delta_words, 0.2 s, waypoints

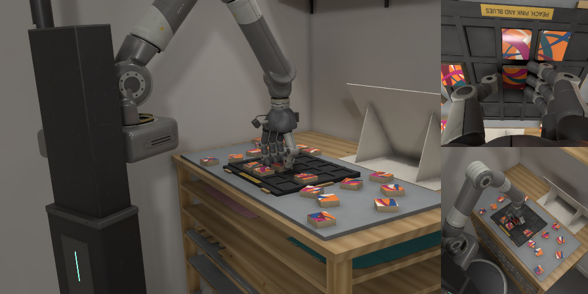R 168 427 1478, -1 100 1, -43 -2 90, 46, tips 0 -35 176, 30 32 178, 0 34 178, -30 33 178. Base. Camera 482, -2 24 97, 100 6 0

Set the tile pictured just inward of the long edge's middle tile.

R left 1 down 2 tipaway 0 close 14t500505499i500498500m500495499r500498500 B501500499
